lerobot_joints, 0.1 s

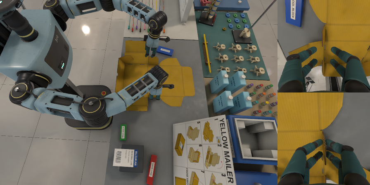R joints 94 20 -104 62 -81 81 -47, 588 -128 55, 0 0 -100, -4 -100 0, 4, tips 19 -9 131, 19 11 131, -19 11 131, -19 -11 131. L joints 96 18 -94 59 -80 97 -51, 564 120 126, -12 0 -99, -3 -100 0, 34, tips 19 26 131, 19 -25 131, -19 -25 131, -19 25 131. Torso joints 581. Base. Camera 505 -448 825, -1 40 -92, 100 0 -1
{"right_j1.pos": 93.9, "right_j2.pos": 19.8, "right_j3.pos": -103.7, "right_j4.pos": 61.5, "right_j5.pos": -81.0, "right_j6.pos": 80.7, "right_j7.pos": -47.2, "right_grip.pos": 3, "right_thumb_x.pos": 18.7, "right_thumb_y.pos": -9.5, "right_thumb_z.pos": 131.1, "right_index_x.pos": 18.6, "right_index_y.pos": 10.5, "right_index_z.pos": 131.1, "right_middle_x.pos": -18.6, "right_middle_y.pos": 10.6, "right_middle_z.pos": 131.2, "right_ring_x.pos": -18.6, "right_ring_y.pos": -10.5, "right_ring_z.pos": 131.1, "left_j1.pos": 96.4, "left_j2.pos": 18.4, "left_j3.pos": -94.0, "left_j4.pos": 59.1, "left_j5.pos": -79.5, "left_j6.pos": 96.5, "left_j7.pos": -50.8, "left_grip.pos": 31, "left_thumb_x.pos": 18.7, "left_thumb_y.pos": 25.5, "left_thumb_z.pos": 131.3, "left_index_x.pos": 18.6, "left_index_y.pos": -25.1, "left_index_z.pos": 131.1, "left_middle_x.pos": -18.6, "left_middle_y.pos": -25.3, "left_middle_z.pos": 131.4, "left_ring_x.pos": -18.6, "left_ring_y.pos": 25.2, "left_ring_z.pos": 131.2, "t1.pos": 580.6, "forward.pos": 0.0, "left.pos": 0.0, "turn_left.pos": 0.0}

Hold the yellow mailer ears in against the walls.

{"right_j1.pos": 93.9, "right_j2.pos": 19.8, "right_j3.pos": -103.7, "right_j4.pos": 61.5, "right_j5.pos": -81.0, "right_j6.pos": 80.7, "right_j7.pos": -47.2, "right_grip.pos": 0, "right_thumb_x.pos": 18.7, "right_thumb_y.pos": -4.5, "right_thumb_z.pos": 131.1, "right_index_x.pos": 18.6, "right_index_y.pos": 5.5, "right_index_z.pos": 131.1, "right_middle_x.pos": -18.6, "right_middle_y.pos": 5.6, "right_middle_z.pos": 131.2, "right_ring_x.pos": -18.6, "right_ring_y.pos": -5.5, "right_ring_z.pos": 131.2, "left_j1.pos": 96.4, "left_j2.pos": 18.4, "left_j3.pos": -94.1, "left_j4.pos": 59.1, "left_j5.pos": -79.5, "left_j6.pos": 96.5, "left_j7.pos": -50.8, "left_grip.pos": 31, "left_thumb_x.pos": 18.7, "left_thumb_y.pos": 25.5, "left_thumb_z.pos": 131.4, "left_index_x.pos": 18.6, "left_index_y.pos": -25.9, "left_index_z.pos": 131.4, "left_middle_x.pos": -18.6, "left_middle_y.pos": -25.7, "left_middle_z.pos": 131.4, "left_ring_x.pos": -18.6, "left_ring_y.pos": 26.0, "left_ring_z.pos": 131.5, "t1.pos": 580.6, "forward.pos": -0.1, "left.pos": -0.2, "turn_left.pos": 0.0}
